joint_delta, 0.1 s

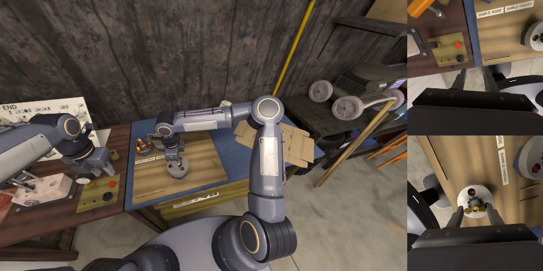R joints 5 53 61 97 -57 82 -3, 414 5 122, 0 0 -100, 98 -22 0, 54. L joints -17 4 -12 107 -20 72 -4, 375 256 204, 0 0 -100, -26 -97 0, 40. Torso joints 504. Base. Camera 49 -21 666, 65 -18 -74, -27 -96 0

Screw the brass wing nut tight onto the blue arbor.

R500500500498501501498485 B500500500
